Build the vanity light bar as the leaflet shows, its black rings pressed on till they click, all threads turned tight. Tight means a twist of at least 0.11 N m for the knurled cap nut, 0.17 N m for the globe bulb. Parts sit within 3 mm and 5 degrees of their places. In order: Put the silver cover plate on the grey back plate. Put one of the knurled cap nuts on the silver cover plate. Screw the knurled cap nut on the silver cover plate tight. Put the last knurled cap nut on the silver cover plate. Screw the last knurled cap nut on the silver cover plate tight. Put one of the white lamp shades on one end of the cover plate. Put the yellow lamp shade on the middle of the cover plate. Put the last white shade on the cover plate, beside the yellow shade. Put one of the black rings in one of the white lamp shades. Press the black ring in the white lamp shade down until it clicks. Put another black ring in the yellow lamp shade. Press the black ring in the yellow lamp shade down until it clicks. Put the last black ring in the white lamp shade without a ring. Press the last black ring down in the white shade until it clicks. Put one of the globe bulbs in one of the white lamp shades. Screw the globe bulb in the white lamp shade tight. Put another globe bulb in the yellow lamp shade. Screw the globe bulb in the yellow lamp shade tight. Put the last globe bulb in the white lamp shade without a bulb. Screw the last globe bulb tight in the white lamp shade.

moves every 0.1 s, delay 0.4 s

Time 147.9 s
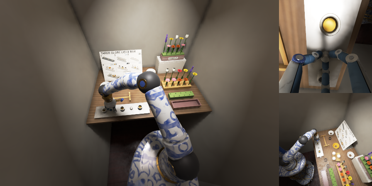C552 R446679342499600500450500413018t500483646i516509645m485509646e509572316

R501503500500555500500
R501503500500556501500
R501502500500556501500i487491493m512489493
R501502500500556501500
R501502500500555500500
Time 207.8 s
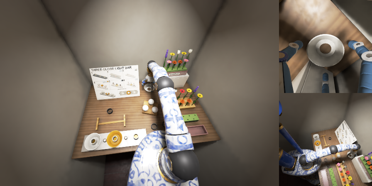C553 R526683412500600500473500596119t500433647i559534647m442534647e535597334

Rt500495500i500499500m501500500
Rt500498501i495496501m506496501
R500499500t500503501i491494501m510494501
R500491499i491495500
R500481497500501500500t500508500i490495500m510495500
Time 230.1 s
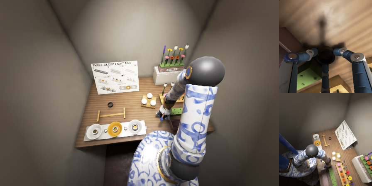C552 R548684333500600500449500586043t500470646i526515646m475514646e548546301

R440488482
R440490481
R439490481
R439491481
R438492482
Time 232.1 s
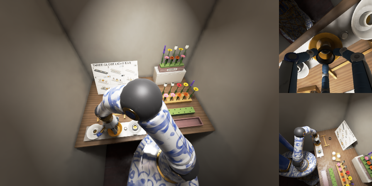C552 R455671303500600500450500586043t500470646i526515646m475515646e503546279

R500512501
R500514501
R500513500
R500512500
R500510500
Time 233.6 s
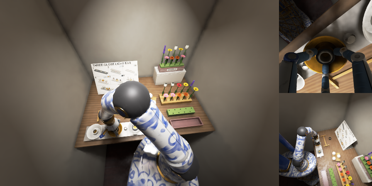C553 R455682303500600500450500586046t500468647i527515646m473515646e497552282

R500492500t500503500i497499500m502499500
R500494500t500505500i496498500m504498500
R500496500t500505500i496498500
Rt500505500i496498500m504498500
Rt500504500i496498500m504498500
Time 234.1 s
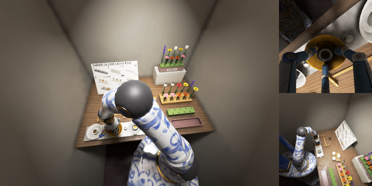C552 R456679303500600500450500586051t500466647i529516646m471517646e498551282

Rt500503499i496498499m504498499
Rt500501500i499499500m501499500
Rt500503499i497498499m503498499
R500503500t500500501i500500501m500500501
R500505500501500500500t500505498i493496497m507496497
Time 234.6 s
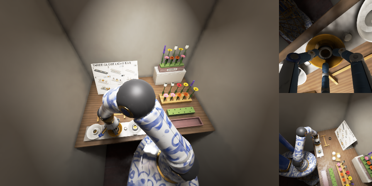C553 R456678303500600499450500586037t500474647i523514646m477514646e500550281

R500506500t500499501i501501501m499501501
R500506500
R500506500t500497501
R500506500
R500506500
R501507500
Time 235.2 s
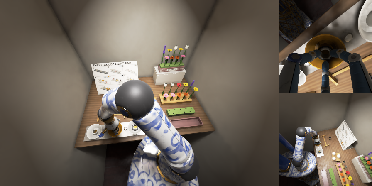C552 R456679303500600500450500586029t500477646i519511646m481511645e498550282

R501509500
R501511499
R501512499i501500501
R501514500
Rt500503500i497497500m504497499
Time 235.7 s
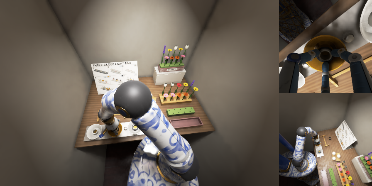C552 R455681303499600500450499586034t500475646i521513646m478513647e497551282

Rt500509497i489493496m512493495
Rt500516494i481488491m520488490
Rt500519491i476486487m525485486
R500512500t500513495i485491492m518489491
R501508499t500504499i495497498m506496498
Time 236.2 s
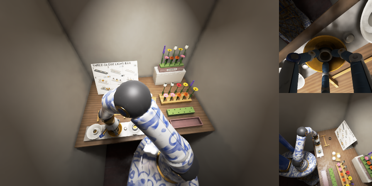C552 R455681304499600500450499586033t500476646i521512645m478513646e497552283

R501503499500500499500t500499500i501501500m499500500
R501498499t500498500i502501500m498501500
R501492499t500497500i502501500
R501485500t500496500i503501500m497502500
R500482500t500492501i508504502m493504501
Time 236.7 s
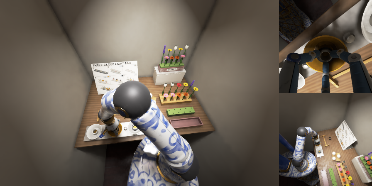C553 R455681303500600500450500586031t500477645i519511644m479514646e497551282

R500488500t500491501i510506502m492504501
Rt500492501i509505502
Rt500495501
R500501500i503502501m498501500
R500500501t500497500i503502500m497501500
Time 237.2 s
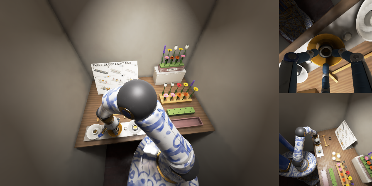C552 R456674303500600501450500586047t500468646i526515645m472517646e501548280

R498496505i503502500m497501500
R495491512t500498500
R491491524
R487494536e494510514
R481498548e489518521
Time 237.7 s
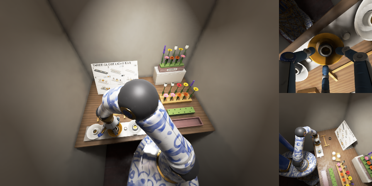C552 R455674304501600500450500586059t500462646i532519646m467519646e501548280

R478501555e487524527
R477504558500500500500e486530530
R477507559e485535531
R477509559e485540531
R478510557501499501500
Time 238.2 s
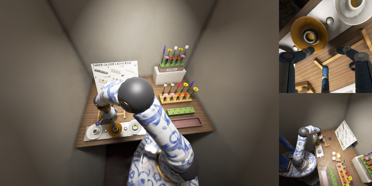C552 R449670320501600500450501586062t500461646i534520646m466519646e499552286

R480512550
R483513542
R488514529
R493513518
R497508508
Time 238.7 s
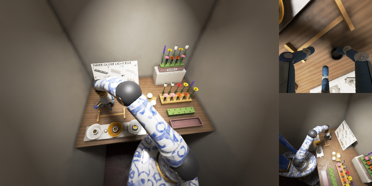C553 R436674352501600499449501586062t500461646i534520646m466519646e491576304

hold
R499501501
hold
hold
R501505499
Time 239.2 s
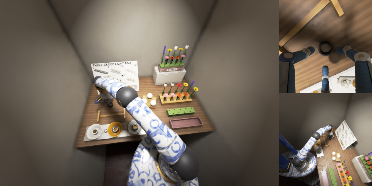C553 R432679361500600499449501586062t500461646i534520646m466519646e488588309

R501510500
R501515500
R501518500t500502500i498499500m502499500
R501518500t500503499i496498499m504498499
R500517500t500502500i499499500m502499500
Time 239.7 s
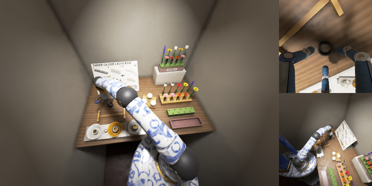C552 R432681361500600500449500586062t500461646i534520646m466519646e488588309

R500515500t500504500i496498500m504498500
R500511500i497498501
R500506500t500504500m504498500
Rt500504500i496497500m504498500
Rt500504500i495497500m504498500
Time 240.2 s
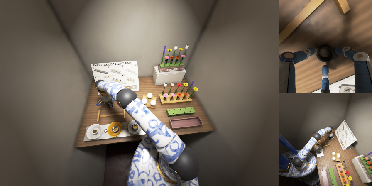C553 R433689361500600500449500586056t500464646i531518646m469518646e487593310

Rt500504501
Rt500501500i497499499
Rt500505498i492496497m507496497
R500500500t500509496i487492494m513492495
R500493498t500510496i486492494m514492494
R499484494i487492495
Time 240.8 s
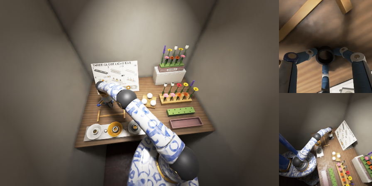C553 R432690361500600500449500586046t500469647i527516647m473516647e487594310

R496479481
R492478467m513493495
R489478452
R487478443
R486481438
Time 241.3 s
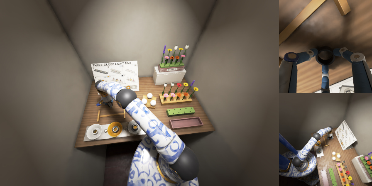C553 R432687360500600500449500586043t500470646i525515646m474514646e487591310

R485483436
R485485435499500500500
R485487436
R486491442
R488496451
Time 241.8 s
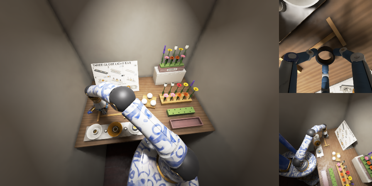C552 R426675333500600500449500586043t500470646i526515646m474514646e485570292

R491501464
R495505476
R497505489
R499503497
hold
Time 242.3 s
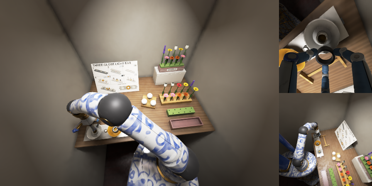C552 R419670303500600500449500586043t500470646i526515646m474514646e484562279

R501501500500500501500
hold
hold
R500505500
R500509500
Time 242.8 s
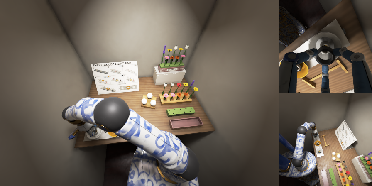C553 R418671299500600500449500586043t500470646i526515646m474514646e483563277

R500513500
R500514499
R500514499
R500512500
R500511500
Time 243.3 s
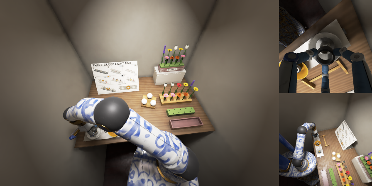C553 R418673299499600500449500586043t500470646i526515646m474514646e482564278

R500510500
R500509500
R500509500t500507498i491495497m510495497
R500508500t500502499i497498499m503498499
R500505500t500499500i501500500m499500500
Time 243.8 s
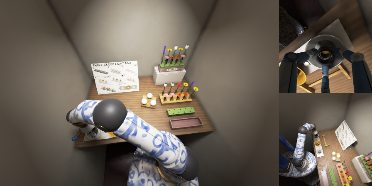C553 R418679298500600500449500586043t500470646i526515646m474514646e480567278

R500503500t500499500i501501500m499501500
R500501500t500498500i501501500m499501500
R501497500t500498500i502501500m499501500
R501493500500500499500m499501500
R501491500i502501500m499501500
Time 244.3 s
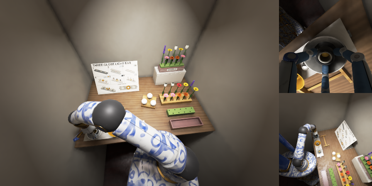C553 R418682298500600500449500586046t500469646i527515646m473515646e479568279

R500492500t500502500i498499500m502499500
R500494500t500504500i496498500m504498500
R500496500
Rt500504500i496498500m504498500
Rt500504500i496498500m504498500
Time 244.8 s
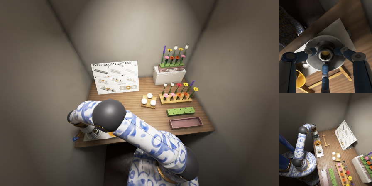C553 R418679298500600500449500586050t500466646i529516646m471516646e480567278

hold
Rt500501500i497498499
Rt500501500i499499500
R501502500t500504499i494496498m506497498
R502504500500500501500t500512496i484491493m516491493
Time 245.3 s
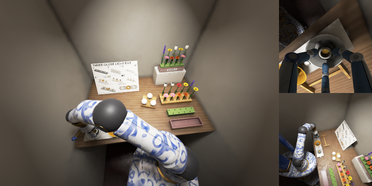C553 R418678298500600500449500586038t500473646i523514646m477513646e480566278

R501506500t500501500i498499500m502499500
R500506500t500497502i506503503m494503503
R500506500i510506504m490505504
R500506500
R500506500
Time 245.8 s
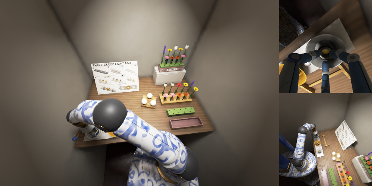C553 R419679298500600500449500586017t500480644i513507643m487508643e481566278

R500506500m499501500
R500508500
R501511500m499502501
R501512500t500499500i502502502
R501514500m499502502
hold
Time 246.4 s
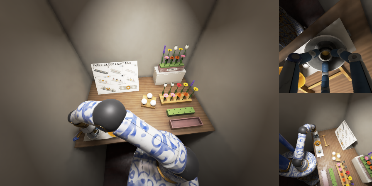C552 R418681299499600500449499586033t500475647i521512646m478512646e479567279

Ri503503502m499503502
Ri503503503m499503503
Rt500501500i501502502m499503502
R500513500t500503499i498500501m502501501
R501509500499500498500t500500499i501502501m500502501
R501505500t500498500i502502501m499503501
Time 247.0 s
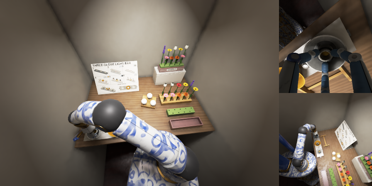C552 R418681299499600501449499586033t500475646i521511645m478511645e479568279

R501500500499500498500t500490501i509506502m492506502
R501494500t500488501i512508502m489508502
R500486500i513508501m489507501
R501482500i506504500m495503500
R501487500i501501500
hold
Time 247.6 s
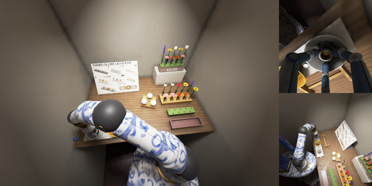C553 R419680299501600500449501586047t500467647i527515647m473516647e480567279

hold
hold
R505496503t500497500i502501500m498501500
R511490508500499500500i503501500m497501500
R522487517500498500500t500497500
R532488525500497500500
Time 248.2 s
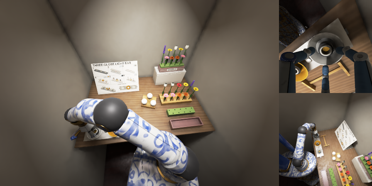C553 R419675299501600500449501586058t500463647i532519647m468519647e482565278

R542489532500497500500
R548491536500496500500
R551492538499496499500
R552494539499496499500
R552495540500496499500
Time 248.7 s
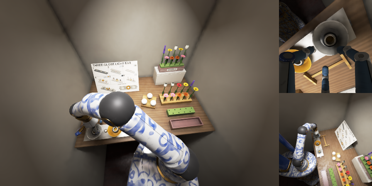C553 R429669307500600500446500584064t500460647i535520647m465520647e491557282

R552496540500496499500
R552496540500496499500
R553497539500496499500
R552497539501496500500
R552498539500496500500
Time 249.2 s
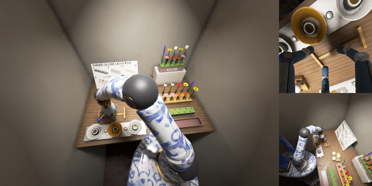C553 R455665327500600499440501580064t500460647i535520647m465520647e507550290

R552499540500496499500
R552500540500496499500
R552500539500496499500
R552500539500496500500
R552501539501496500500
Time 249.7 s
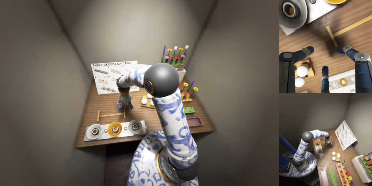C552 R482663348500600499434501575064t500460647i535520647m465520647e520548298

R550503538501497499500e518511518
R545504534500497499500e515512517
R538505529500497500500
R528508521501498500500
R518509513501499500500
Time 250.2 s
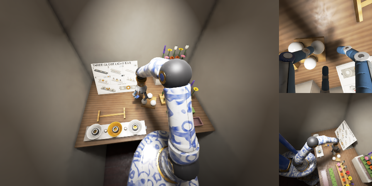C553 R509663369500600499429500570064t500460647i535520647m465520647e532553308

R508506506
R502503502
hold
hold
hold
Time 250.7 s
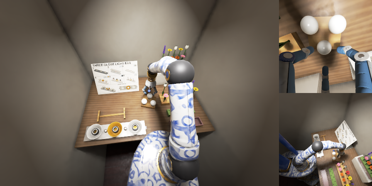C553 R524665380500600499426500568064t500460647i535520647m465520647e537558314

R500506498500499500500
R500511497
R499516496
R499519497t500503500i498499500m502499500
R500521498t500504499i495497499m505498499
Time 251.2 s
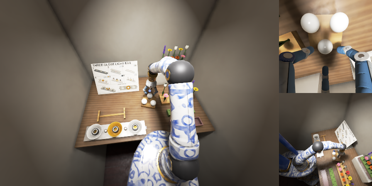C553 R524667381500600500426500567064t500460647i535520647m465520647e537558314

R501520499t500502500i498499500m502499500
R500516499t500505500i495498500m505498500
R500512499i496498500m504498500
R500507500t500505500i495498500
Rt500505500i496497500m504497500
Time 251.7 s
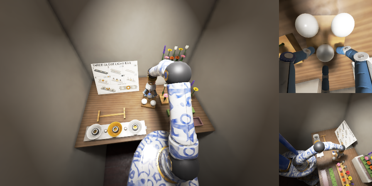C553 R524675379500600500426500567059t500462646i532518647m468519646e537561316

Rt500505500i496497500m504497500
Rt500502499i497498499m503498499
Rt500505498i493496497m507496497
Rt500508497i488493496m511494496
R500500500t500509497i489494496m511494496
R500491500
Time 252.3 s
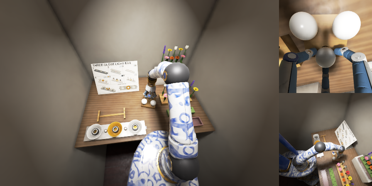C553 R524679379500600500426500567048t500468646i527516646m472516646e537563318

R500480499500497499500
R498467497500486499500
R496458491500473500500
R491456479500462500500
R486460466499456500500
R479471453499453499500
R475483444499450499500
